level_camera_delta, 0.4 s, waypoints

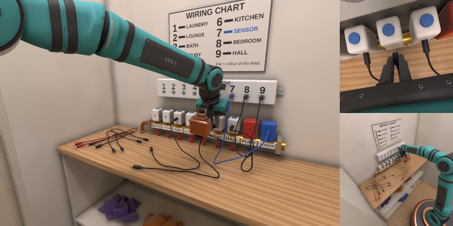R 179 236 726, 24 88 40, 86 0 -51, 12. Camera 366, -1 25 97, 100 2 0

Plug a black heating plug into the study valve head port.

R505500509500500500488
